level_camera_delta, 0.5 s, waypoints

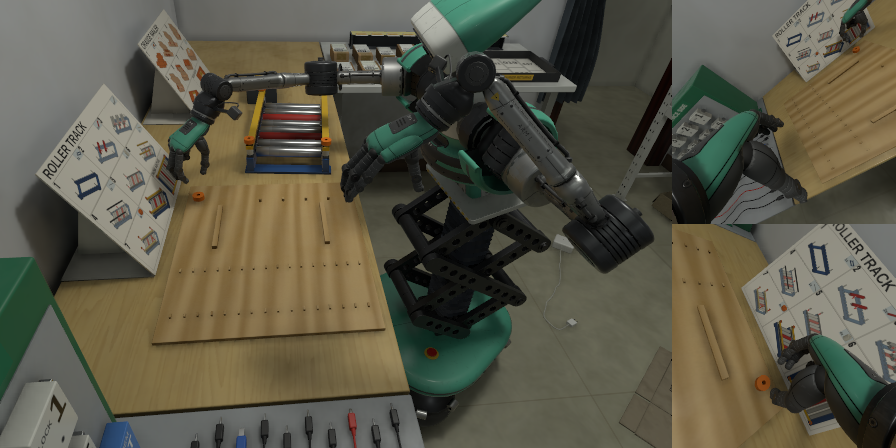R -333 620 971, 0 100 0, -72 0 -69, 38, tips 15 20 124, 24 73 125, 6 73 125, -10 41 66, -21 39 60. L 94 408 620, 0 100 0, 99 0 10, 96, tips 15 12 123, 21 -106 124, 4 -106 125, -13 -107 122, -28 -104 102. Base. Camera 710, 3 62 78, 100 -4 0

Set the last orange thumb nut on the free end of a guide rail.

R503564500499499500500t500500500i500500500m500501500r500500500l500500500 L500500501 B500500500
